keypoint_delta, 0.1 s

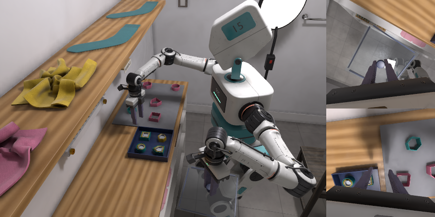R -171 906 1111, 0 100 -1, 44 1 90, 59. L 152 817 576, 1 100 1, -41 0 91, 29. Base. Camera 985, -2 60 80, 100 3 0

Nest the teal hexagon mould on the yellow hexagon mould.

R484501563486501510513499493 L500500500504499491496499509
